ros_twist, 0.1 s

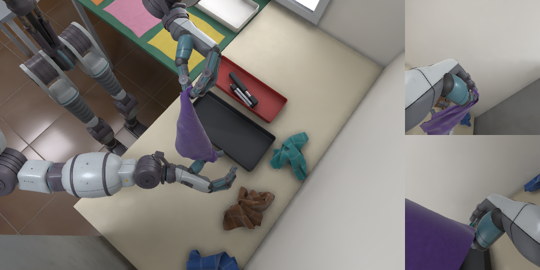R 700 61 152, 26 95 -18, 96 -27 0, 45, tips 21 25 153, 30 90 155, 6 91 154. L 568 63 488, 45 -86 -25, -89 -47 0, 0, tips 21 -51 152, 30 -67 154, 7 -62 154. Base. Camera 784 -165 1047, -22 27 -94, 78 63 0

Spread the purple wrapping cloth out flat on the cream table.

right_twist: {linear: {x: -0.001, y: -0.018, z: 0.001}, angular: {x: 0.00, y: 0.00, z: 0.00}}
right_gripper: {position: 0.045}
right_thumb: {thumb_x: 0.000, thumb_y: 0.000, thumb_z: 0.000}
right_index: {index_x: 0.000, index_y: 0.000, index_z: 0.000}
right_middle: {middle_x: 0.000, middle_y: 0.000, middle_z: 0.000}
left_twist: {linear: {x: 0.000, y: 0.000, z: 0.000}, angular: {x: 0.00, y: 0.00, z: 0.00}}
left_gripper: {position: 0.000}
left_thumb: {thumb_x: 0.000, thumb_y: 0.000, thumb_z: 0.000}
left_index: {index_x: 0.000, index_y: 0.000, index_z: 0.000}
left_middle: {middle_x: 0.000, middle_y: 0.000, middle_z: 0.000}
cmd_vel: {linear: {x: 0.000, y: 0.000}, angular: {z: 0.00}}
